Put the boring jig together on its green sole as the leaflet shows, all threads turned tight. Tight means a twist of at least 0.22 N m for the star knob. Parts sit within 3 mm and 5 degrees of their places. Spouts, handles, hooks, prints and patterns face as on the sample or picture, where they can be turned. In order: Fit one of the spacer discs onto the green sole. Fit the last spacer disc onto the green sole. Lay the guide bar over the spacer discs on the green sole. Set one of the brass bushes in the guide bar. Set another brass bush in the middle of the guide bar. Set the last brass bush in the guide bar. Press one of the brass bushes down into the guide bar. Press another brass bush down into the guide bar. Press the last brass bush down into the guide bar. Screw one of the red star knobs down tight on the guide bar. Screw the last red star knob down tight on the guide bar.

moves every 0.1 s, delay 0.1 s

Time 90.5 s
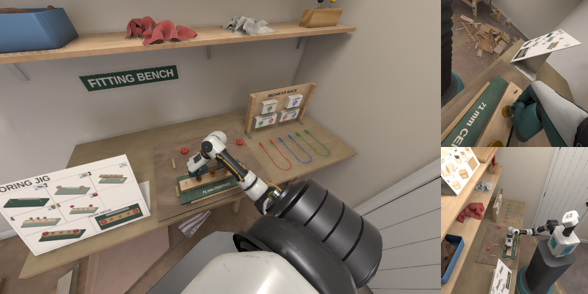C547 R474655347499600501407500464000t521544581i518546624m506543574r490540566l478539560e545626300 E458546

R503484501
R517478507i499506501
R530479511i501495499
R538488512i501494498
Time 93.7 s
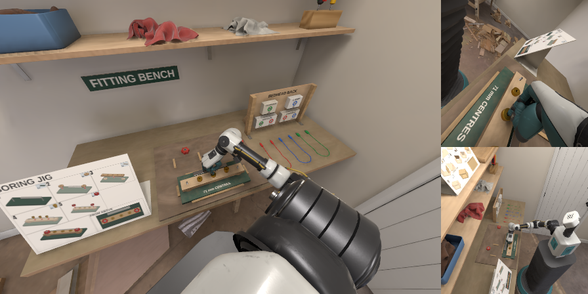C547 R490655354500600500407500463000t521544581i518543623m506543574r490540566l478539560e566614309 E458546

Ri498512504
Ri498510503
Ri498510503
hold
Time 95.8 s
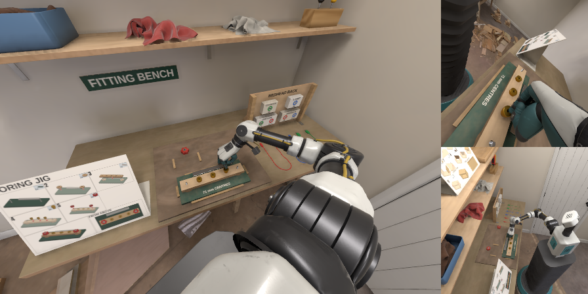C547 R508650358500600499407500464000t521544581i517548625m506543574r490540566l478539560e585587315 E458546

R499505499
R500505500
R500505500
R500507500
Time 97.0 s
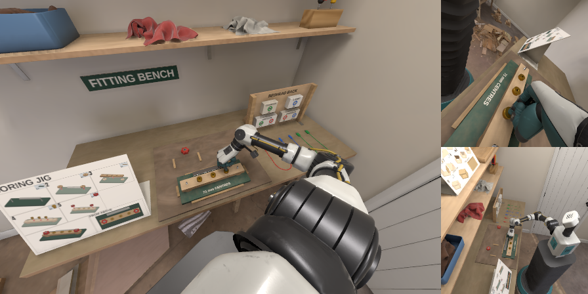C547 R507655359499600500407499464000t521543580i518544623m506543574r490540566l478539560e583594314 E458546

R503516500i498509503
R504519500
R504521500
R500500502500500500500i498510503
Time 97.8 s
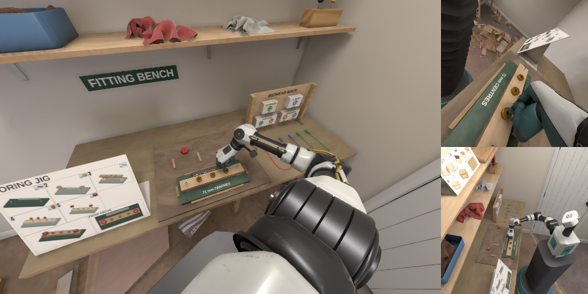C547 R506655359499600500407499464000t521544581i518546624m506543574r490540566l478539560e581595313 E458546

R498496499i499508502
R499487499
R499479500i499506502
R499477499i500501500
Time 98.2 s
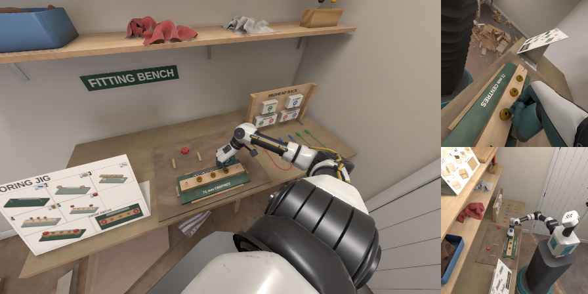C547 R506651359499600500407499464000t521544581i517550625m506543574r490540566l478539560e584591315 E458546

R499482499i500498500
hold
hold
R499499499
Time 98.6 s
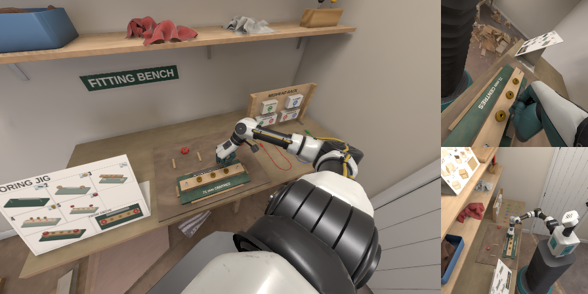C547 R506647359499600500407499464000t521544581i517547624m506543574r490540566l478539560e585585317 E458546

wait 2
Rt500501507i499510503m500500504
Rt498493527i499524505m499505523
Rt496470542i501544503m499529544
Rt495447533i504543499m500552543l501500500
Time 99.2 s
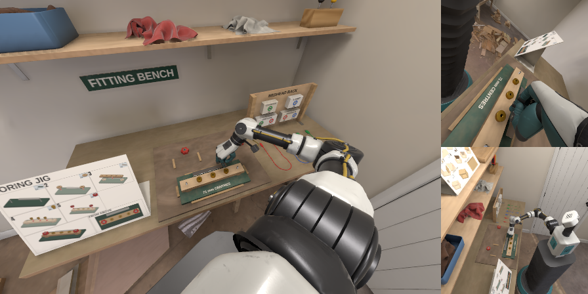C547 R506647359499600500407499464000t520542599i516564628m505544590r490540566l478539560e585585317 E458546

Rt496453515i506532496m501551525
Rt498472501i505517496m501535507
Rt499489498m501517500
Rt500496499i502503499
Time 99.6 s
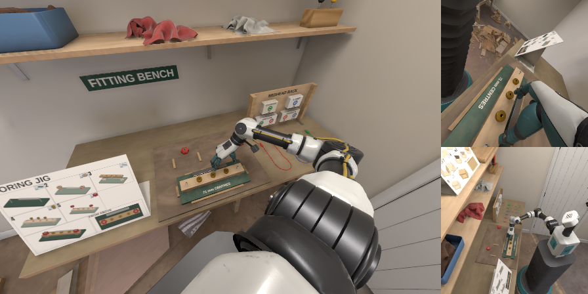C547 R506647359499600500407499464096t515490624i522604625m506601626r490540566l478538560e585585316 E458546

hold
hold
hold
R500494501500502499500t500505501i500494500m500493500
R501489505500504499500t500512501i500488500m500487500
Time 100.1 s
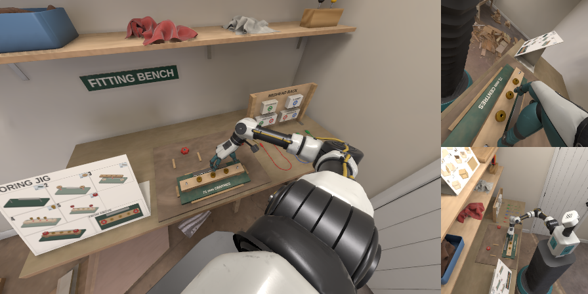C547 R506647359499600500407499464096t515488623i524604625m506606625r490540566l478538560e585584317 E458546

R504486511500508499500t500515501i500488500m500487500
R506488517500512499500t500513500i500495500m500488500
R509491523500516500500t500505500i500494500m500495500
R511495526500519500500t500502500i500497500m500499500
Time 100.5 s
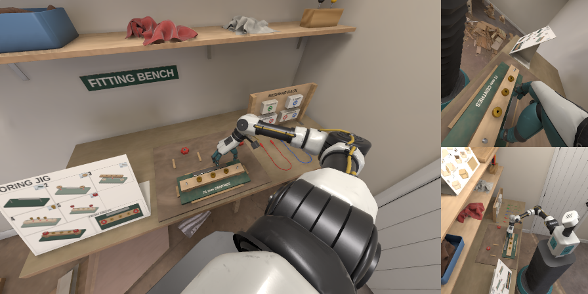C547 R508642364500600500403500476071t515504624i524592625m506590625r490540566l478538560e587574320 E458546

R512497528500520500500t500508500i500494500m500497500r500500499l501501499
R511498529500520500500t500501500i500499500m500499500
R511500529501520500500t500506500i500496500m500496500
R511501528501520500500t500497500i500501500m500499500
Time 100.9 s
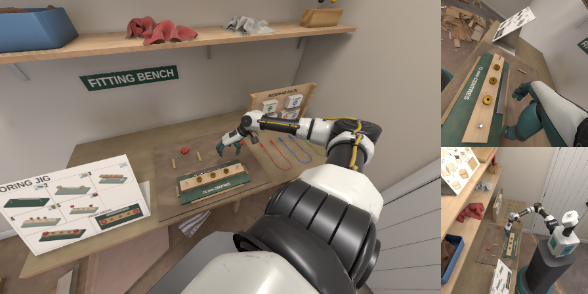C547 R513642375500600499400500503064t515508624i524587625m506588625r490540566l479539559e588568321 E458546

R512502528501520499500m500500501r500500501
R511502528500520499500m500501500
R511503528500520500500t500499500
R511505528500521500500
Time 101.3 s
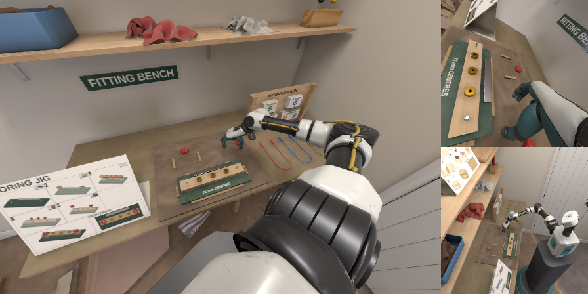C547 R518643387500600499405500531066t515506624i524587625m506587625r490540566l479539559e587575319 E458546

R512506528501521500500
R511506527501520499500
R512507527501520499500
R511508528501520500500
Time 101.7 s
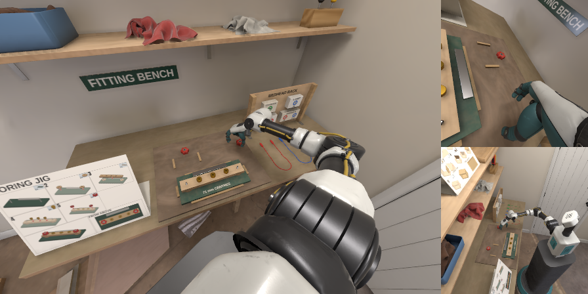C547 R523646399500600499417500556066t515506624i524587625m506587625r490540566l479539559e582587318 E458546

R511509528501520500500
R511510529500520499500
R512512528500520499500
R511515527501520499500
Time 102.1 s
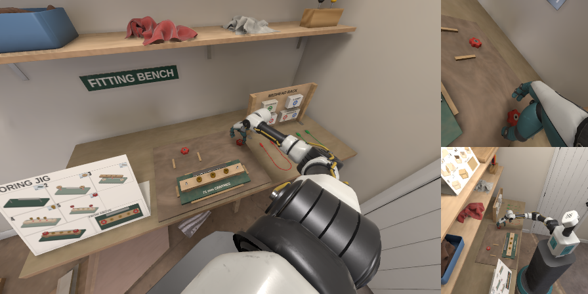C547 R527649409500600499434500575066t515506624i524587625m506587625r490540566l479539559e575596318 E458546

R510517524501517499500
R508518519501514500500
R505516512501510500500
R503512506
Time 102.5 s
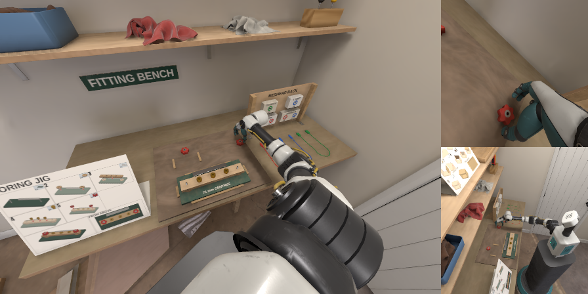C547 R532658420499600499455501589066t515506624i524587625m506587625r490540566l479539559e561604320 E458546

R501506501501502499500
hold
hold
R500498499
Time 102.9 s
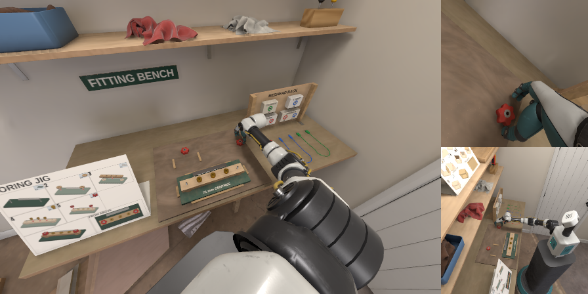C547 R533661421500600500458500591066t515506624i524587625m506587625r490540566l479539559e560605320 E458546

hold
hold
R499503498t500505500i500494500m500495500
R499509498
R500512498t500505500i500495500m500495500
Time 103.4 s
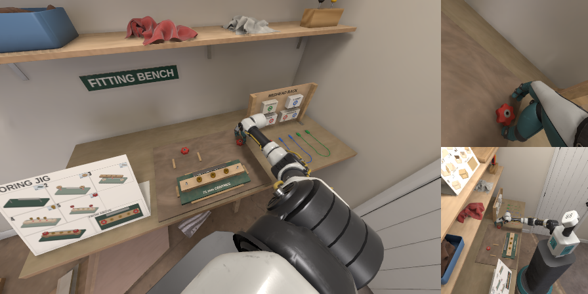C547 R533662421500600500458500591061t515509624i524584625m506585625r490540566l479539559e559606320 E458546

R500512498t500504500i500495500m500495500
R500510499500500500500t500504500i500495500m500495500
R499507499t500504500i500495500m500495500
R499503498t500504500i500495500m500495500
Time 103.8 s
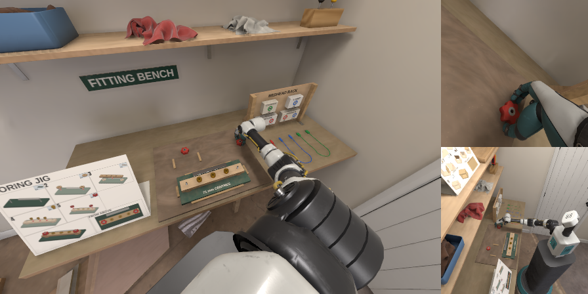C547 R533667421500600500458500591049t515514624i524578625m506578625r490540566l479539559e556607321 E458546

Rt500504500i500495500m500495500
Rt500504500i500495500m500495500
Ri500499500m500499500r500500499
Rt501514498i499496499m500496498r500500498l500500498
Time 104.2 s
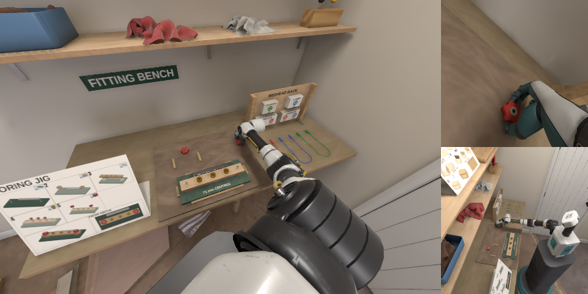C547 R533668421500600500458500591044t515515625i524573625m506574626r490540566l479539559e556607321 E458546

R500498499t501522495i499492498m500492497r500500497
R499494499t501523495i499490498m500490497r500500497l500500497
R498488498t501523495i499487498m500487497r500500497
R496478495500499500500r500500497l501501498
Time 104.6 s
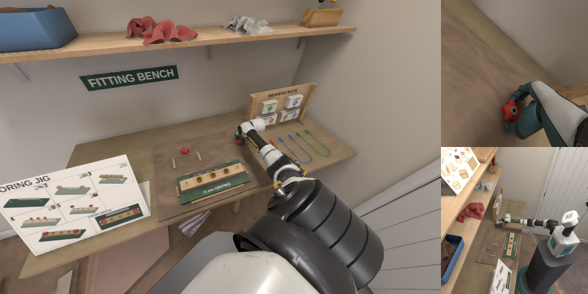C547 R533666421500600500458500591041t515518624i524574625m506575625r490540563l479540556e557607320 E458546

R491470490500498500500r500500497l501501498
R482463482500495500500t502523495r500500497l500501498
R474462474500493500500
R467465467500491500500r500501497l500500498
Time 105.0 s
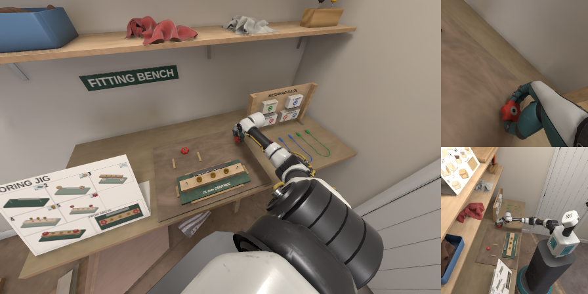C547 R528656416500600500454500589041t515518624i524573626m506574625r490540560l479541554e563605319 E458546

R463471464500491500500
R460477462499490500500l500501498
R459481461499490501500
R458486460499489501500r499501499l500501499
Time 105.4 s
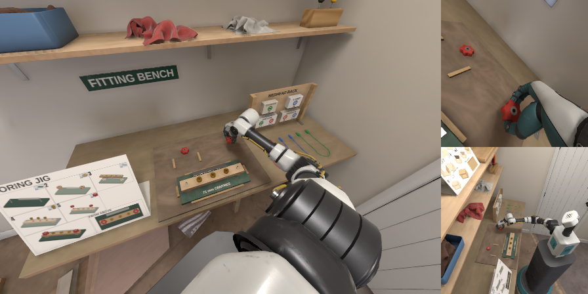C547 R511644401501600500442500581041t515518624i524573626m506574625r490541557l478542552e571604315 E458546

R458490460500489500500
R458494460500489500500
R460498462499490500500r500502499
R465503467499491500500
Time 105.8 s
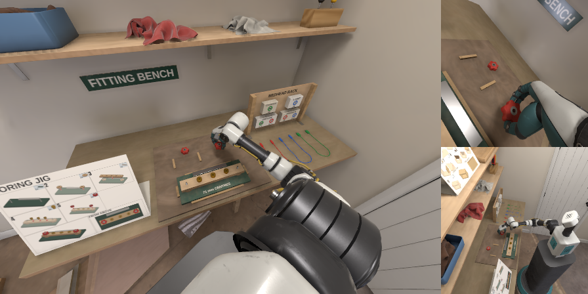C547 R497642387500600500432500573041t515518624i524573626m506574625r490541556l478542551e567610311 E458546

R473506475500493500500
R483507484
R492507492
R498504497499499500500
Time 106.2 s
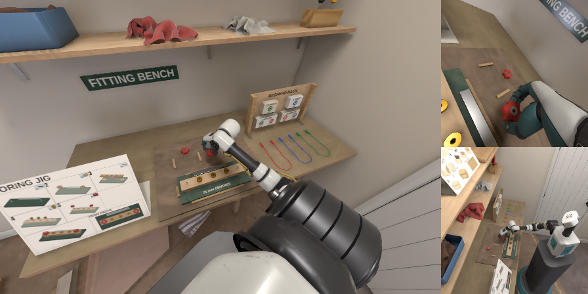C547 R488645378500600500426500567041t515518624i524573626m506574625r490543556l478542551e557620305 E458546

R500501499
hold
hold
B499500499
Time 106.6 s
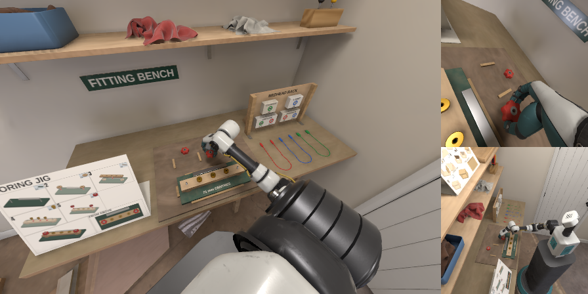C547 R488646378500600499426501567041t515518624i524573626m506574625r490543556l478542551e556620305 E458546

B495501489
B486503472
B477506455
R503496494501500501500 B473507447
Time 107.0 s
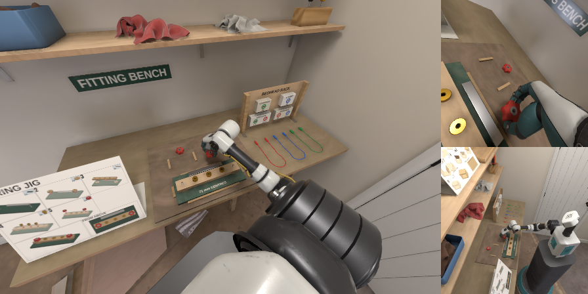C547 R488646377501600499426501567041t515518624i524573626m506574625r490543556l478542551e556620305 E458546

R502496495 B473507447
B478505458
B487503474
hold
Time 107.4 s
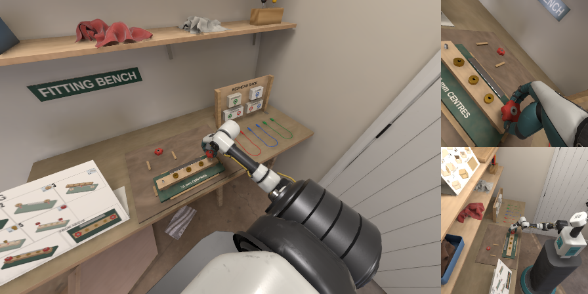C547 R487645379499600500426499567041t515518624i524573626m506574625r490543556l478542551e555620308 E458546

hold
hold
hold
hold
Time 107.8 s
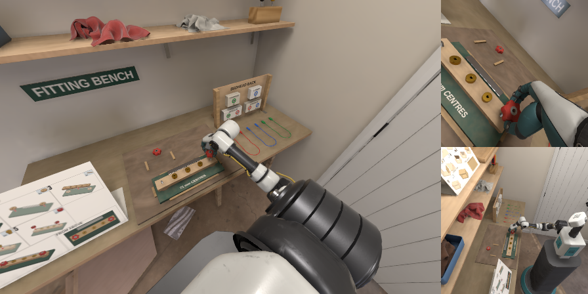C547 R488646378500600499426500567041t515518624i524573626m506574625r490543556l478542551e558620304 E458546

hold
hold
hold
Rt503523495
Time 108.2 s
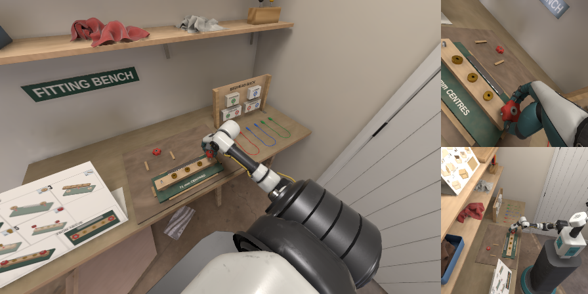C547 R488646378500600500426500567041t515518624i524573626m506574625r490543556l478542551e557620305 E458546

hold
hold
R498504499
R496509499
